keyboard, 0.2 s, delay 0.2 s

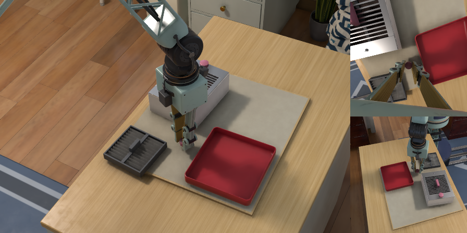R -29 1147 1002, 0 100 0, 56 0 -83, 26. Camera 2001, -3 73 69, 100 5 0

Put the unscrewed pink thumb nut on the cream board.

> f6 x6
